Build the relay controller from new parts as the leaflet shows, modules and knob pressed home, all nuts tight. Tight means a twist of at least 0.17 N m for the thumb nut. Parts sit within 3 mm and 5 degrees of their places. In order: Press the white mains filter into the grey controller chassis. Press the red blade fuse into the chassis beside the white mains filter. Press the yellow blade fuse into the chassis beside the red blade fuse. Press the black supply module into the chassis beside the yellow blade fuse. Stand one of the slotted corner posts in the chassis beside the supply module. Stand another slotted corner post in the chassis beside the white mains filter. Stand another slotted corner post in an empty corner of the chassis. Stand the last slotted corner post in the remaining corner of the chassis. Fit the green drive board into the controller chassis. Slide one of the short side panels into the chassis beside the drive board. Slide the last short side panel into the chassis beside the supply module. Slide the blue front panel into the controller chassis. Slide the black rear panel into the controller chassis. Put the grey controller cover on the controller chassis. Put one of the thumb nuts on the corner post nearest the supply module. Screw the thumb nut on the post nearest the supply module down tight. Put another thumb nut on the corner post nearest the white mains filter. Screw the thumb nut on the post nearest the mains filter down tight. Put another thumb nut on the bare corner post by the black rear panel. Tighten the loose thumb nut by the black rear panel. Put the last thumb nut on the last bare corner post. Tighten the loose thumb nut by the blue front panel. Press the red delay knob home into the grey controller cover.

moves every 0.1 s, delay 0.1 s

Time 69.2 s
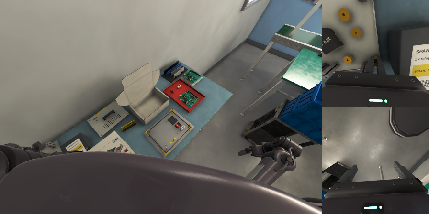C558 R627677278500600500401500517110e554625227 L364682267499600499586501551008e375554222 E510558

L501486499
L501473499
L501461500e509484481
Re500498500 L503453502e510483479
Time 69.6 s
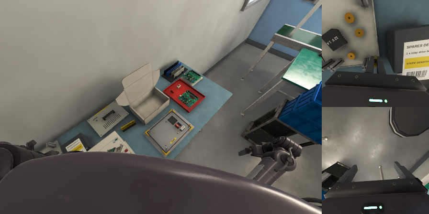C558 R627678278500600500401500517110e554625227 L364671267499600500586501551008e378549216 E510558

L506450508e509483483
L513458523e501490499
L522469539e492500516
L530479548500499499500e487507528
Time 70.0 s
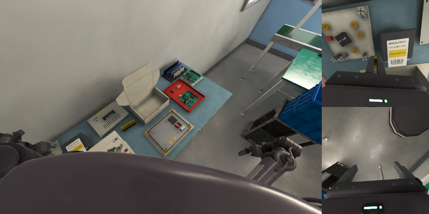C558 R627677279500600500401500517110e553626228 L370653278499600500586501551008e378545216 E510558

L535486549e486511534
L540487545500498500500
L544485540500498500500
L548485536500498500500
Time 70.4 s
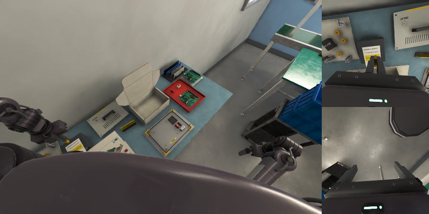C558 R627677278500600500401500517110e554625227 L387646298500600500584500554008e373548232 E510558

L551487532500497500500
L554490528500497500500
L556492525500497500500
L558494522500497500500
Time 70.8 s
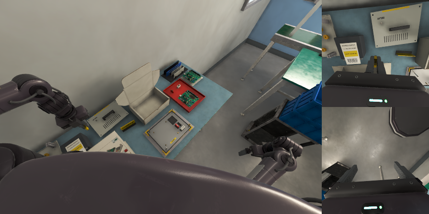C558 R627677278500600500401500517110e553625227 L410642311499600500582501557008e371551254 E510558

L559495519500497500500
L560497516501497499500e516503558
L560499514501497499500e523501558
L560500511500497500500e531501560
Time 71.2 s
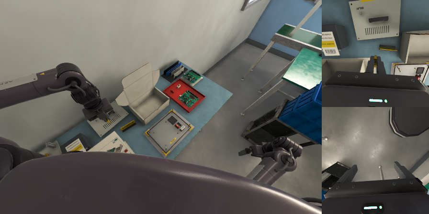C558 R627677278500600500401500517110e553625227 L436641319500600500579500561008e378552279 E510558

L562502507500497500500e537496559
L563503506500497499500e543490556
Re501500500 L562504505500497499500e551486551
L561505504500497500500e554490545
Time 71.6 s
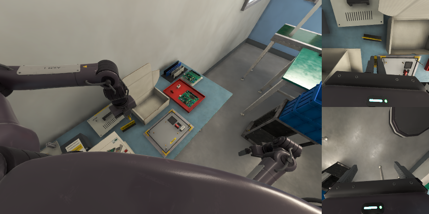C558 R627677278500600500401500517110e553625226 L463643322500600499577501564008e397549304 E510558

L560506504501497500500
L561507505
L561508505500498499500
L561508506
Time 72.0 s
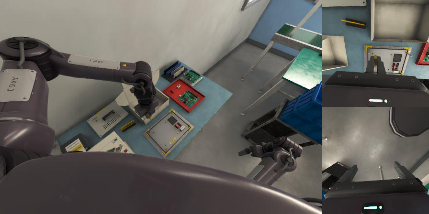C558 R627677278500600500401500517110e552625226 L490646325499600500574501567008e422551318 E510558

L560508507500498500500e562508513
L560509507e563507507
L558511506501499499500e558511501
L549519505501499499500e551514496
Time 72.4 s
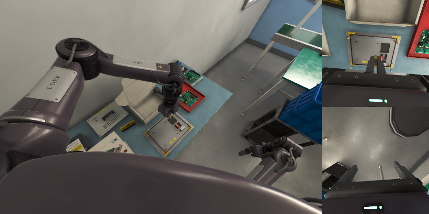C558 R627677278500600500401500517110e552625226 L517651328499600499572501569008e449555321 E510558

L537527504
L524533503
L513537502
L505538501
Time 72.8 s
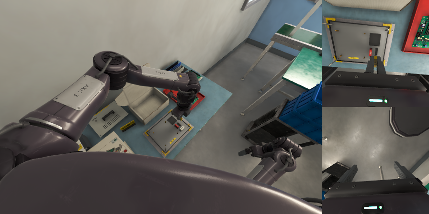C558 R626678278500600500401500517110e552625226 L529665330499600499572501569008e464564318 E510558

L500536499
L498526499
L499515499
L498507499
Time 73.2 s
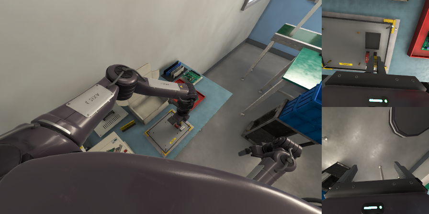C558 R627678278500600500401500517110e552625226 L530677330500600500572500569008e468571315 E510558

L498502499
hold
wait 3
L497499499
hold
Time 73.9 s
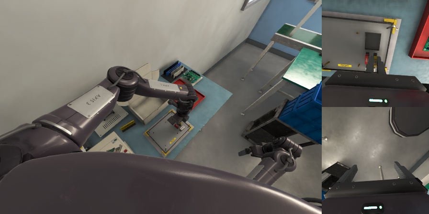C558 R627678278500600500401500517110e552625226 L530678330500600500572500569008e467571315 E510558

hold
hold
L499501499
L499504499500501500500
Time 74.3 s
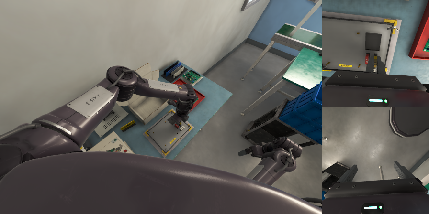C558 R627678278500600500401500517110e552625226 L529678330500600500572500569008e467571315 E510558

L499507499
L499507499
L499508499
L498509499
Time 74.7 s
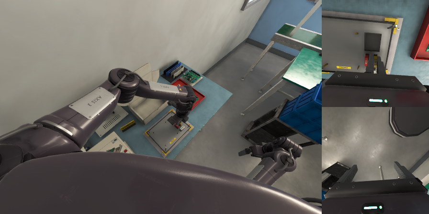C558 R627678278500600500401500517110e552625226 L530681330500600499573501569008e469573314 E510558

L498510499
L498513499
hold
hold
